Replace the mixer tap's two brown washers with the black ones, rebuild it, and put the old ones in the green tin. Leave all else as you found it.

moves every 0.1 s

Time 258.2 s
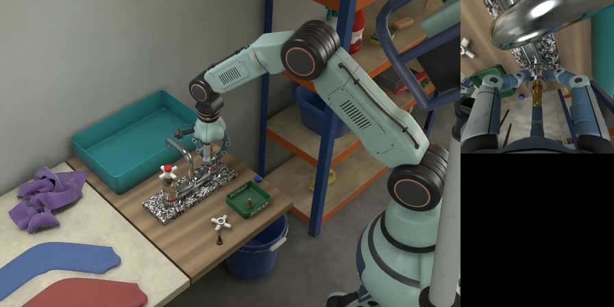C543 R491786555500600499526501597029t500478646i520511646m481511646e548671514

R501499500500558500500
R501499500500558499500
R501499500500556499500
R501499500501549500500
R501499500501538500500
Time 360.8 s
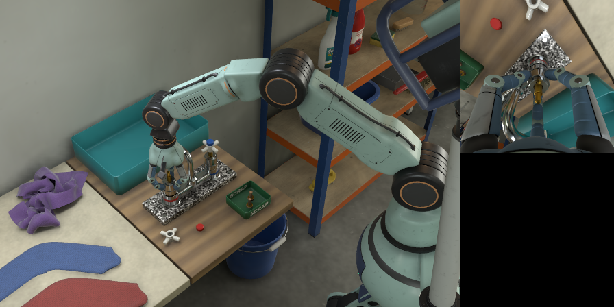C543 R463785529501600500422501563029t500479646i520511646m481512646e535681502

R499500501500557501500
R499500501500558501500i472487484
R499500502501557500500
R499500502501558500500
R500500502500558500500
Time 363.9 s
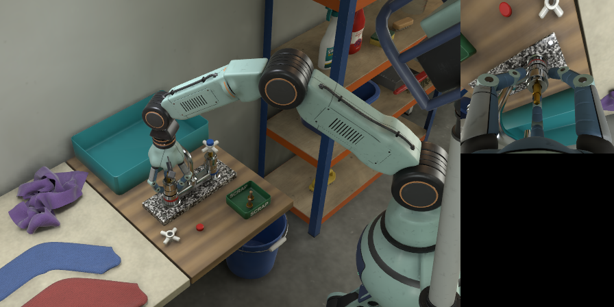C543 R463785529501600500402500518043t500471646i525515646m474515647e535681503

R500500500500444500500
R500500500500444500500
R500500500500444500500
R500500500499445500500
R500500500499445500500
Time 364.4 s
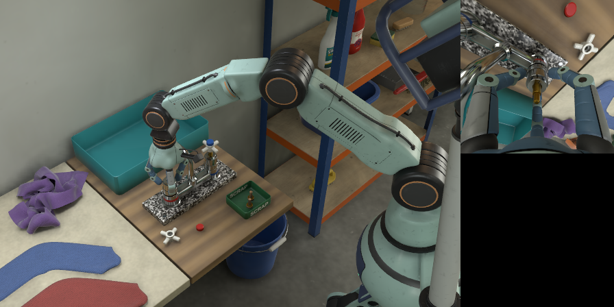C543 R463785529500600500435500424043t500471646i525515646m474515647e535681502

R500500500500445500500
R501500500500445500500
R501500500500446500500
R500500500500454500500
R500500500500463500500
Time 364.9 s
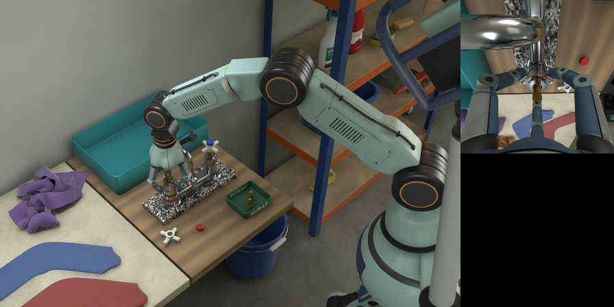C543 R463785529500600500527500404043t500471646i525515646m474515647e535680502

R500501500500480500500
R500500500500493500500
R500500500
hold
Rt500504500i496498500m504498500
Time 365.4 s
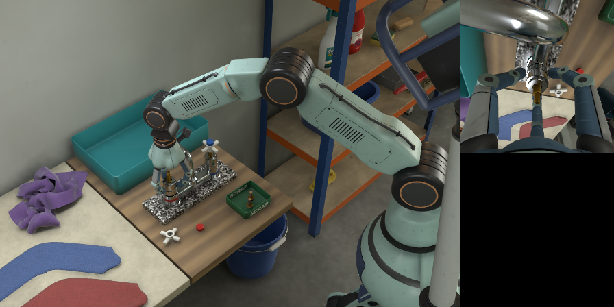C543 R463785529500600500544500410042t500471646i525515646m475515647e535680502

hold
Rt500504500i496498500m504497500
Rt500504500i496498500m504497500
Rt500505500i496497500m504497500
Rt500499500i499499500m501500500
Rt500508497i490494495m510494495
Rt500516493i481489489m520488489
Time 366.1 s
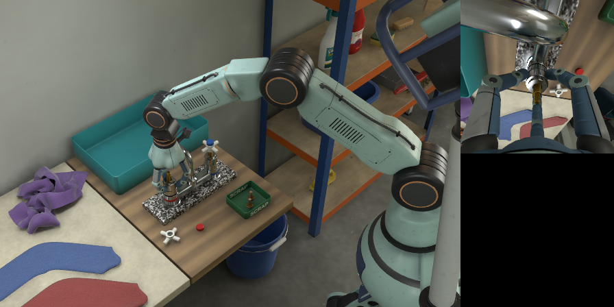C543 R463785529500600500544500410032t500475647i520512647m479512647e535680503

R500500500500502500500t500522489i474485483m527485483
R500500500500515500500i475486485
R500499500500529500500
R500499500500543500500t500514494i481490490m518488490
R500499500500552500500i482491491m517488491
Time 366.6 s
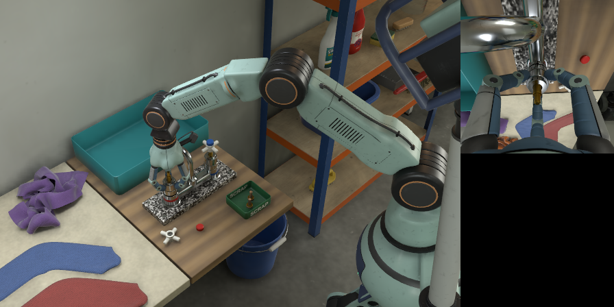C543 R463785529500600500506500400029t500477646i520511646m481512646e535681503

R500499500500557500500t500515494i480490490m519488490
R500499500501558500500t500517492i478489488m521486488
R500500500501559500500t500519491i475488486m524485486
R500500500500557500500t500520490i474487484m525484484
R500499500500558500500
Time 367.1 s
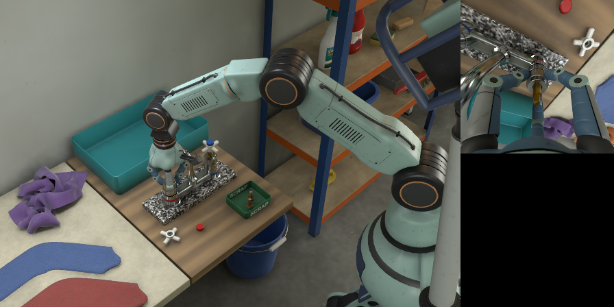C543 R463785529500600501415500447029t500477646i520511646m481512646e535681502

R500499500500558500500i474487485
R500499500500558500500
R500499500500558500500
R500499500500558500500
R500499500500558500500
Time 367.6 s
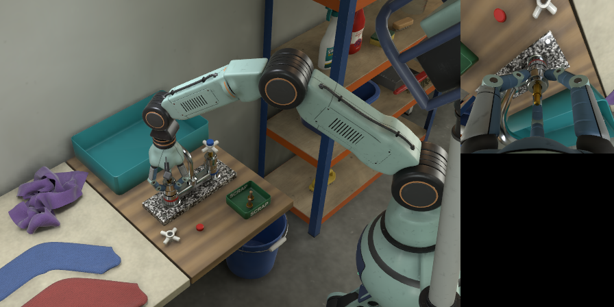C543 R463785529500600500413500550029t500477646i519511646m481511646e535681503

R500499501500558500500
R500499501500558500500
R500499500500558499500
R500499500500558499500
R500499500501557500500i474488485m524484485
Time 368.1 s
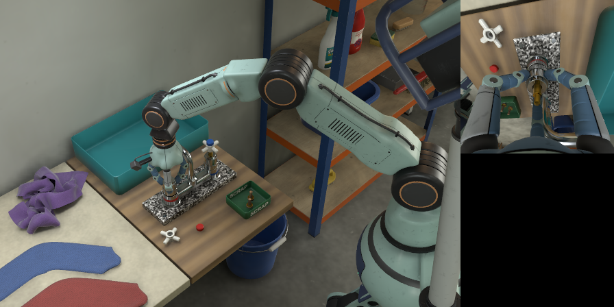C543 R463785529501600499502501600029t500477646i519510646m481511646e535681503

R500499500501558500500
R500499500500558500500
R501499501500557500500
R501499500500550500500
R501499500500538500500
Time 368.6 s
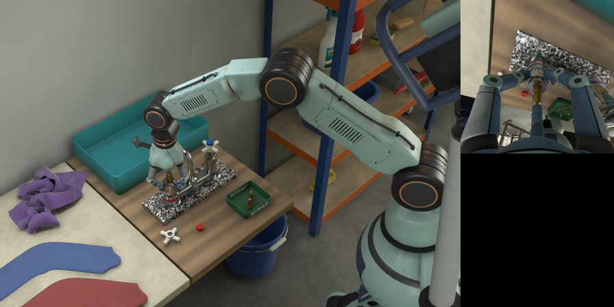C543 R463785529499600499587501550029t500477646i519511646m480511646e535681503

R500499500500521500500t500518492i477490488m522486487
Rt500514494i481493491m517488491
hold
R501500500500500500500m518488490
Rt500516493i479490489m521487488
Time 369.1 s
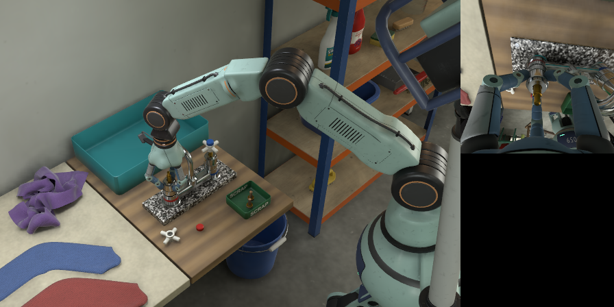C543 R463785529499600499594501533029t500477646i519512646m480511646e535681503

Rt500513494i483492492m517489491
R500499500500499500500t500505499i494497498m506496498
R500499500500498500500t500499500i501501500m499501500
R500500500500495500500t500497500i503502500m497502500
R500500500500490500500t500496500i504502500m497502500
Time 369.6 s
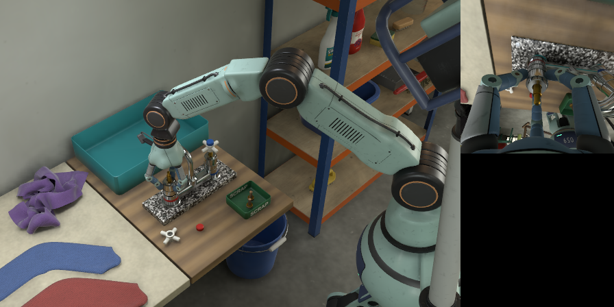C543 R463785529499600499592501538035t500474646i521513646m477512647e535681503

R500500500500478500500
R500500500500467500500m498502500
R500500500500456500500i502501500
R500500500500448500500t500499500i502501500
R500500500500445500500m499501500
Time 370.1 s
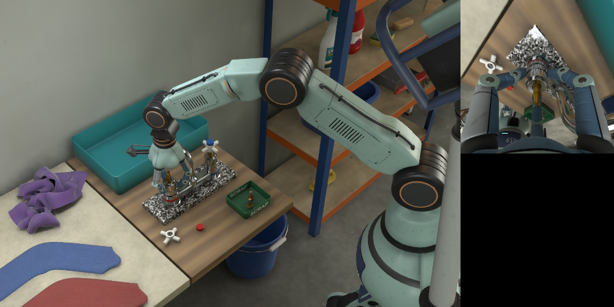C543 R463785529500600500541500591041t500471647i525515646m475514647e535681503

R500500500500443500500
R500500500500443500500
R500500500499443500500
R500500500499444500500
R500500500500444500500
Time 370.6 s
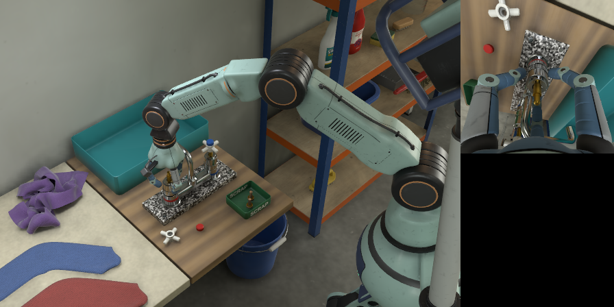C543 R463785529500600499450501587043t500471647i525515646m474514647e535681503

R500500500500443500500
R500500500500444500500
R500500500500445500500
R500499500500443500500
R500500500500443500500
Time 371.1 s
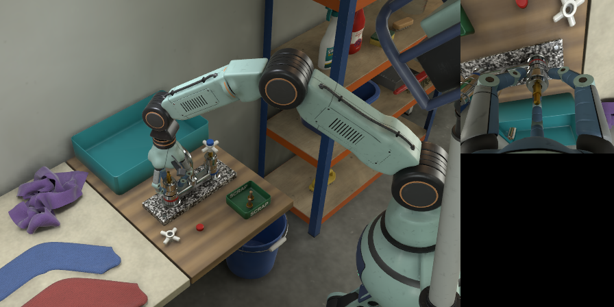C543 R463785529500600501401500489043t500471647i525515646m474515647e535681502

R500500500499443500500
R500500500499443500500
R500500500500444500500
R500500500500444500500
R500500500500443500500
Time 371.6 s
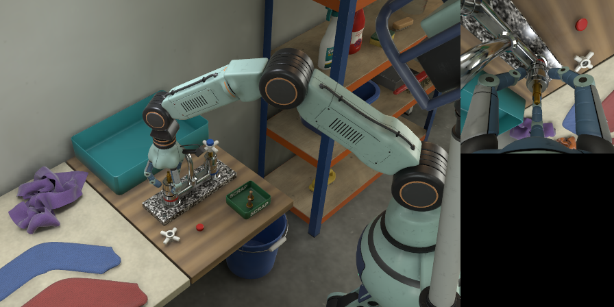C543 R463785529500600500461500408043t500471647i525515646m474515647e535681503

R500500500500444500500
R500500500500446500500
R500500500500454500500
R500500500500464500500
R501500500500479500500
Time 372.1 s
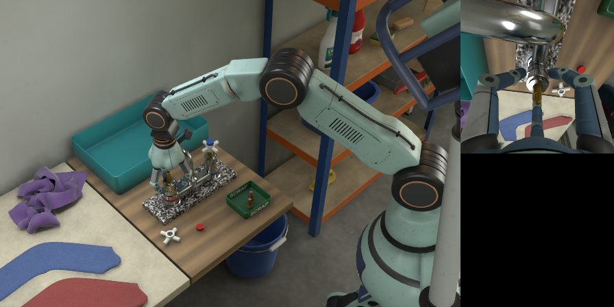C543 R463785529500600501538501407043t500471647i525515646m474515647e535681502

hold
R500500500
hold
Rt500505500i496497500m505498500
hold
Rt500505500m505497500
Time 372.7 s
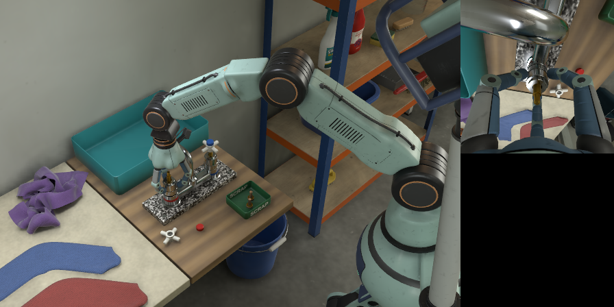C543 R463785529500600501543501410036t500474647i523513646m477513647e535681502

Rt500505500i496498500m505497500
Rt500501500m501500500
Rt500501499i499500500m502499499
Rt500509496i490494495m512493494
Rt500516493i483490490m520488489
R500500500500502500500t500517493i482489490m521488489
R500500500500514500500
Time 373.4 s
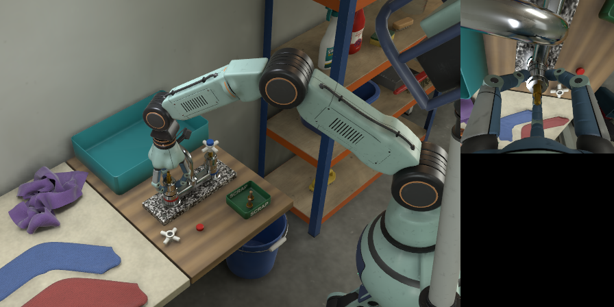C543 R463785529500600501540501408029t500478646i520511646m480512646e535681502

R500500500500529500500
R501500500500543500500i482490491
R501500500500553500500m519488490
R500500500500556500500t500516493i481490490m520488489
R500500500500558500500t500518492i478488488m523486487
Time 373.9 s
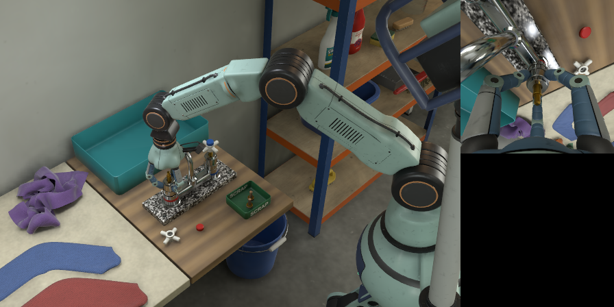C543 R463785529500600501454501411029t500478646i520511646m480512646e535681503

R500500500500557500500t500520490i476487486m525485485
R500500500500558500500t500521490i475486485m526484484
R500499500500558500500
R500499500500558500500
R500500500500558500500
